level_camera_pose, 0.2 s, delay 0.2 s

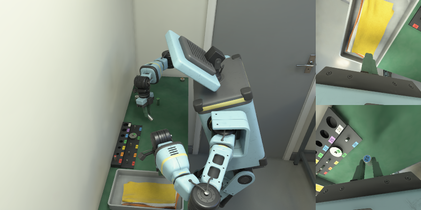R -62 1044 1292, 14 98 -13, 55 3 83, 21. L 10 996 815, 0 100 0, -8 0 100, 0. Base. Camera 1148, 0 60 80, 100 0 0
R484761573514598487555503583021 L502749454500600500492500600000 B500500500

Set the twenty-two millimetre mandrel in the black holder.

R479757567494600502546501589000
